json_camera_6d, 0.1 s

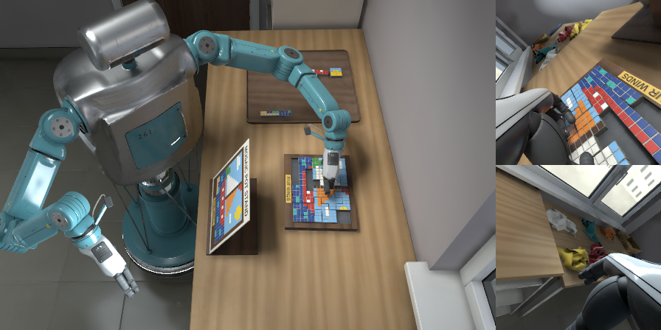R -315 271 1124, 2 58 82, 65 62 -45, 96, tips 15 -12 123, 21 106 124, 4 106 125. L 254 61 1497, -2 58 82, 1 -82 58, 31, tips 15 -15 108, 16 -79 108, 7 -43 72. Base. Camera 1299, -2 -58 -82
{"right": {"position": [-0.315, 0.271, 1.124], "rotation": [0.761, -0.536, 0.365, 0.649, 0.615, -0.448], "gripper": 0.096, "thumb": [0.015, -0.012, 0.123], "index": [0.021, 0.106, 0.124], "middle": [0.004, 0.106, 0.125]}, "left": {"position": [0.254, 0.061, 1.497], "rotation": [-1.000, -0.019, -0.006, 0.012, -0.815, 0.579], "gripper": 0.031, "thumb": [0.015, -0.015, 0.108], "index": [0.016, -0.079, 0.108], "middle": [0.007, -0.043, 0.072]}, "base": [0.000, 0.000, 0.000]}

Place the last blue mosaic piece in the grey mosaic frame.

{"right": {"position": [-0.316, 0.271, 1.124], "rotation": [0.761, -0.536, 0.365, 0.648, 0.616, -0.448], "gripper": 0.096, "thumb": [0.015, -0.012, 0.123], "index": [0.021, 0.106, 0.124], "middle": [0.004, 0.106, 0.125]}, "left": {"position": [0.247, 0.046, 1.504], "rotation": [-1.000, -0.019, -0.006, 0.012, -0.815, 0.579], "gripper": 0.020, "thumb": [0.017, -0.023, 0.106], "index": [0.017, -0.074, 0.107], "middle": [0.007, -0.044, 0.074]}, "base": [0.000, 0.000, 0.000]}
